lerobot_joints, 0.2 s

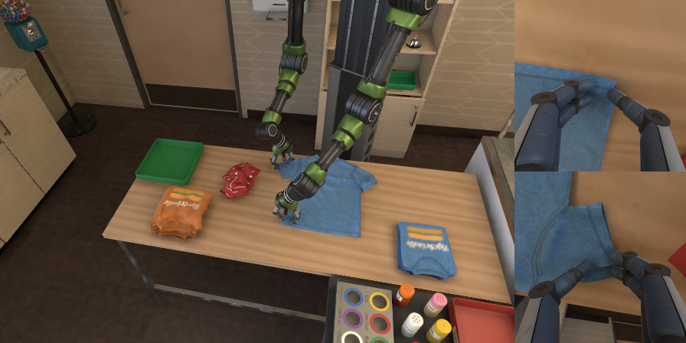R joints -15 -6 76 30 -93 50, 324 -103 20, 2 -2 -100, 77 -64 3, 20, tips 0 -19 145, 12 18 146, -12 18 146. L joints -8 19 43 45 -47 99, 553 101 20, -1 2 -100, 47 -88 -2, 17, tips 0 18 145, 12 -17 146, -12 -17 147. Torso joints 837. Base. Camera 1213 594 1190, -49 -48 -73, -65 76 -6
{"right_j1.pos": -14.6, "right_j2.pos": -6.4, "right_j3.pos": 75.6, "right_j4.pos": 30.4, "right_j5.pos": -93.5, "right_j6.pos": 49.9, "right_grip.pos": 16, "right_thumb_x.pos": 0.0, "right_thumb_y.pos": -19.0, "right_thumb_z.pos": 145.1, "right_index_x.pos": 11.5, "right_index_y.pos": 17.8, "right_index_z.pos": 146.5, "right_middle_x.pos": -11.5, "right_middle_y.pos": 18.1, "right_middle_z.pos": 146.2, "left_j1.pos": -7.9, "left_j2.pos": 19.4, "left_j3.pos": 42.8, "left_j4.pos": 44.6, "left_j5.pos": -46.5, "left_j6.pos": 98.7, "left_grip.pos": 14, "left_thumb_x.pos": 0.0, "left_thumb_y.pos": 17.7, "left_thumb_z.pos": 145.3, "left_index_x.pos": 11.5, "left_index_y.pos": -16.7, "left_index_z.pos": 146.4, "left_middle_x.pos": -11.5, "left_middle_y.pos": -16.8, "left_middle_z.pos": 146.7, "t1.pos": 837.4, "forward.pos": 0.0, "left.pos": 0.0, "turn_left.pos": 0.0}

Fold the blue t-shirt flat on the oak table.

{"right_j1.pos": -14.5, "right_j2.pos": -6.1, "right_j3.pos": 74.8, "right_j4.pos": 30.4, "right_j5.pos": -93.0, "right_j6.pos": 49.5, "right_grip.pos": 16, "right_thumb_x.pos": 0.0, "right_thumb_y.pos": -18.6, "right_thumb_z.pos": 144.9, "right_index_x.pos": 11.5, "right_index_y.pos": 17.4, "right_index_z.pos": 146.4, "right_middle_x.pos": -11.5, "right_middle_y.pos": 18.2, "right_middle_z.pos": 146.2, "left_j1.pos": -7.8, "left_j2.pos": 19.9, "left_j3.pos": 41.2, "left_j4.pos": 45.3, "left_j5.pos": -45.8, "left_j6.pos": 97.7, "left_grip.pos": 14, "left_thumb_x.pos": 0.0, "left_thumb_y.pos": 18.2, "left_thumb_z.pos": 145.5, "left_index_x.pos": 11.5, "left_index_y.pos": -17.0, "left_index_z.pos": 146.7, "left_middle_x.pos": -11.5, "left_middle_y.pos": -17.0, "left_middle_z.pos": 147.0, "t1.pos": 837.4, "forward.pos": 0.0, "left.pos": -0.1, "turn_left.pos": 0.0}
